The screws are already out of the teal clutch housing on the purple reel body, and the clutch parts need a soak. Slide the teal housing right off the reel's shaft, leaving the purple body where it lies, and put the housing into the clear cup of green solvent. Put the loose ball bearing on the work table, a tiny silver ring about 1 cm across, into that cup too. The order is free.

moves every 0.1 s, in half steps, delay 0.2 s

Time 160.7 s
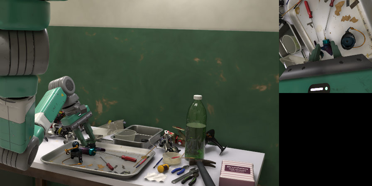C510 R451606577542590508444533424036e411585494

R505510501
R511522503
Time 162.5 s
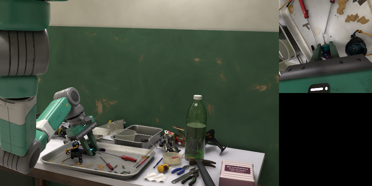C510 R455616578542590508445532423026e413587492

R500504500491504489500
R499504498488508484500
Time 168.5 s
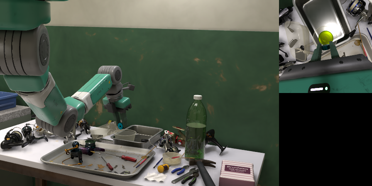C510 R481597609521594527579500438026e434567517

R502506503
R503516505
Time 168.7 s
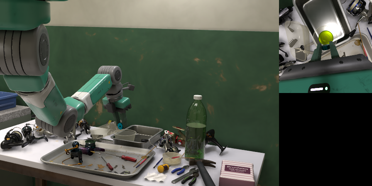C510 R481597609521594527579500438026e434567517

R508534509
R512554516
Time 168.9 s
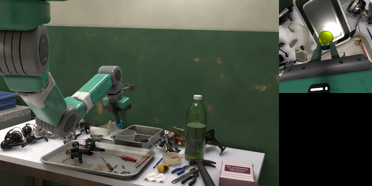C510 R481598609521594527579500438026e435567517

R515564517e510494505
R515560517500500500500e509490506
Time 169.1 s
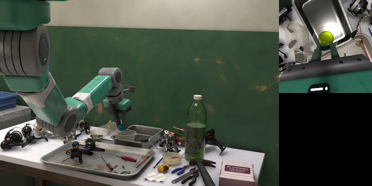C510 R482600610521594527579500438026e435567517

R510548513
R506536510
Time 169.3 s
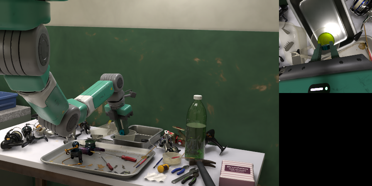C510 R483607612521594527578500438026e437566518

R504522507
hold
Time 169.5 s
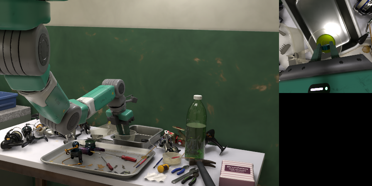C510 R484612613521594527579500438026e437565519

hold
hold
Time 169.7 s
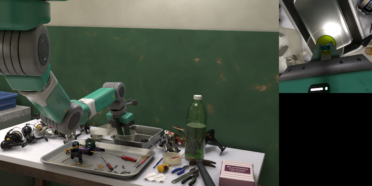C510 R485615614521594527579500438026e438564519

hold
R500500500500500500510
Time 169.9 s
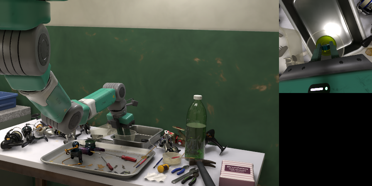C510 R485615614521594527579500438026e438564519

R500500500500500500506
hold
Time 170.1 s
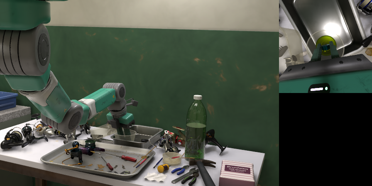C510 R485615614521594527579500438026e438564519

hold
hold
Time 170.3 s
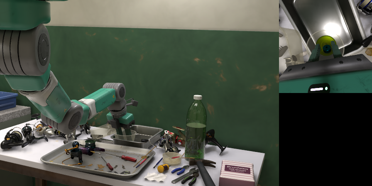C510 R485615614521594527579500438032e438564519

hold
R498488497
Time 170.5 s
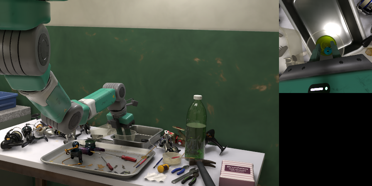C510 R485615614521594527579500438032e438564519

R495470491
R487442482
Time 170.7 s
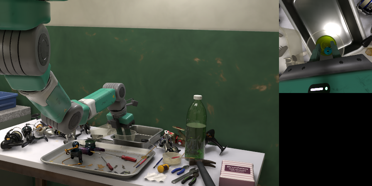C510 R485615614521594527579500438032e438564519

R480418475
R476402463505500497500
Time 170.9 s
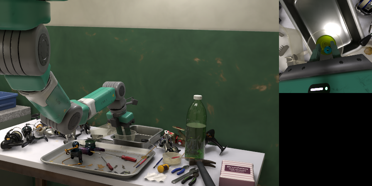C510 R484612613521594527579500438032e438565518

R472396454509500492500e465530477
R472402447513500490500e463538469
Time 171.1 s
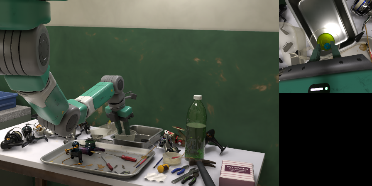C510 R483605611521594527579500438032e436566517

R472414447514500489500e469536468
R482438459513500490500
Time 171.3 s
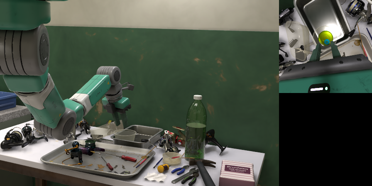C510 R480594607524592530579500438032e432570515

R488460472508500493500
R493482488
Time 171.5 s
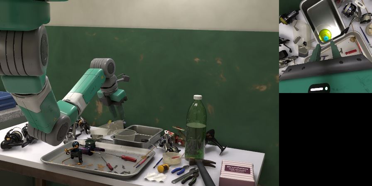C510 R477586602527590535579501438032e429573512

R498492497
hold
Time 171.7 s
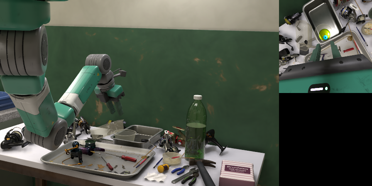C510 R476581598529588538579500438032e428575510

hold
hold
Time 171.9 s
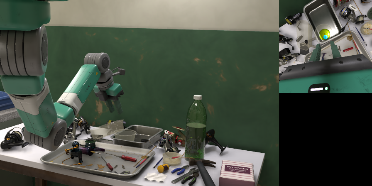C510 R475580598530588538579500438032e428576509

hold
hold
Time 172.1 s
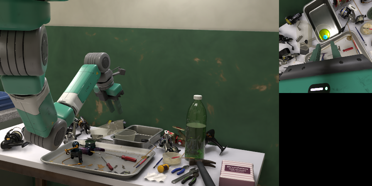C510 R476580598530588538579500438032e428575510

hold
hold
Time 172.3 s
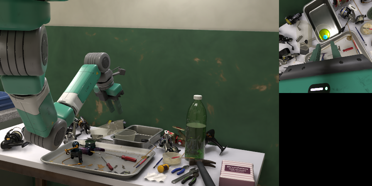C510 R476580598530588538579500438032e428575510

hold
hold
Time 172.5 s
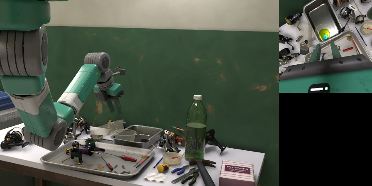C510 R476580598530588538579500438032e428575510

hold
hold
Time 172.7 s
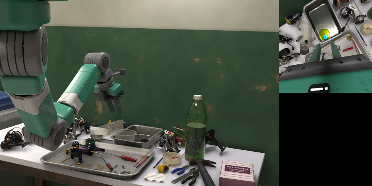C510 R476580598530588538579500438032e428575510

hold
hold
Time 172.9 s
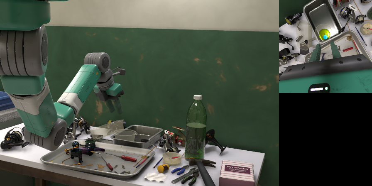C510 R476580598530588538579500438032e428575510

hold
hold
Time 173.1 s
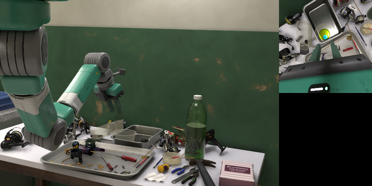C510 R476580598530588538579500438032e428575510

hold
hold
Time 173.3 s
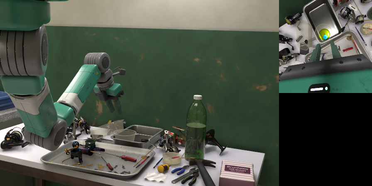C510 R476580598530588538579500438032e428575510

done
